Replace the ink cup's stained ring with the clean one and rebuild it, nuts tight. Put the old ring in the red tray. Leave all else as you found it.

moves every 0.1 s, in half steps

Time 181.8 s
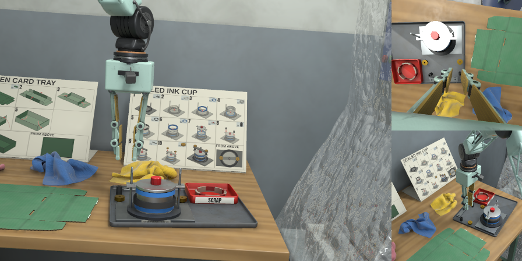C511 R459578579501600499400501500030e411420502

R472574536
R485570518
R495552507
R500530502
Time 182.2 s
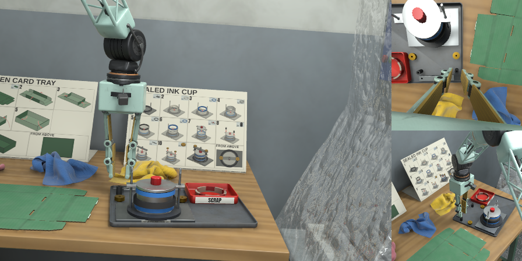C511 R453593586500600499400500500030e412430510

R500512500
hold
hold
hold
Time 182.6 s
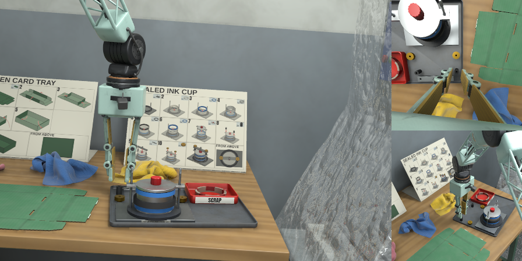C511 R453595586500600500400500500030e412430510

R500510498
R500518498
R500526500
R500528502
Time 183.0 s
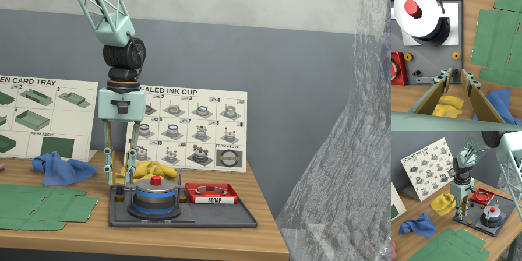C511 R453599585500600500400500500030e413432511

R500524502
R500518500
hold
hold
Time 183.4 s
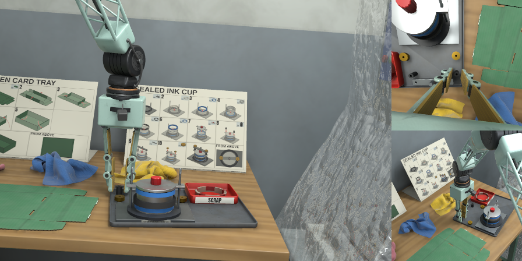C511 R453603586500600500400500500030e414434513

hold
R500500500500500500480
hold
hold
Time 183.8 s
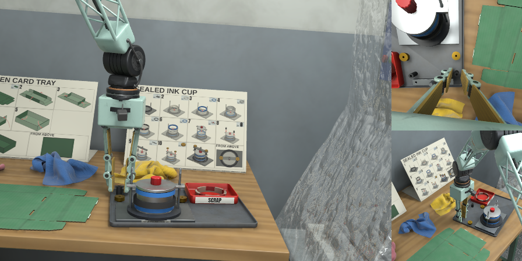C511 R453603586500600500400500500027e414434513

hold
hold
hold
R500500500500500500494
R500500500500500500504
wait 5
R500488500
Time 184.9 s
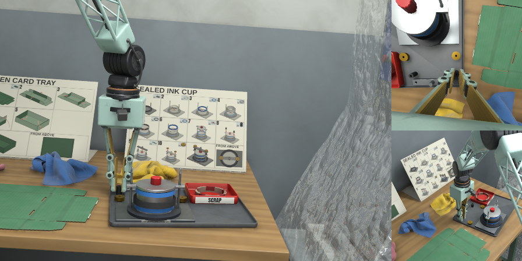C511 R453603586500600500400500500015e414434513

R500472498
R504448490
R507432481
R512424463
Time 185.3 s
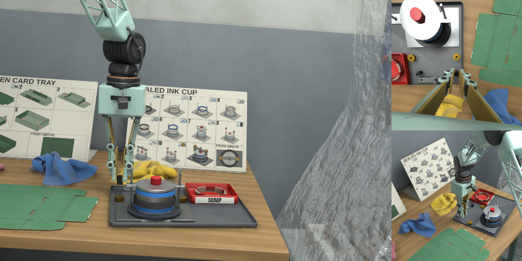C511 R454593584501600501400501500015e412427508

R517428446
R523442429
R527454419
R530462416
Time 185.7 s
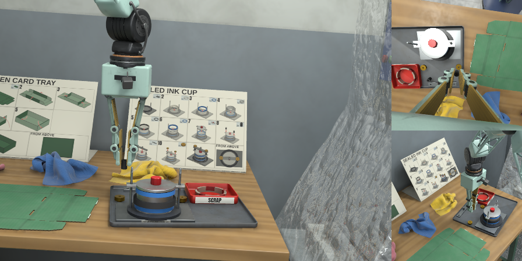C511 R459579569501600502400501500015e412414495

R528462415
R527464421
R523470431
R518480448
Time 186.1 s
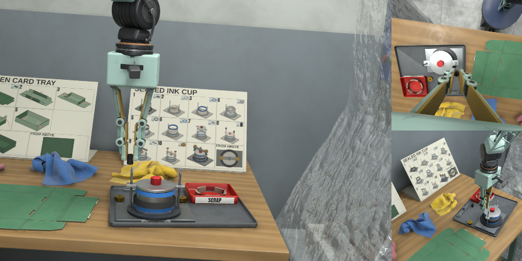C511 R464571552500600502400500500015e414404482

R509488467
R504494485
hold
hold
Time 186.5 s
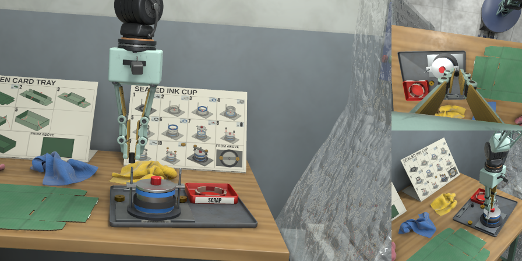C511 R466569547500600501400500500015e414403480

hold
hold
R502504500
R502510500
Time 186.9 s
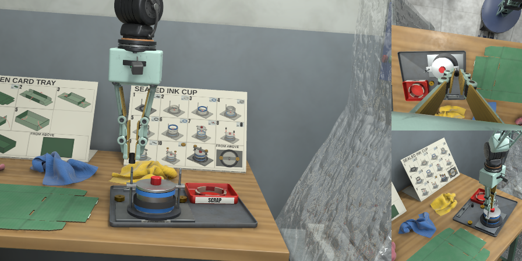C511 R466570548500600500400500500015e414403480

R502512502
R500512502
R500510500
R500512500
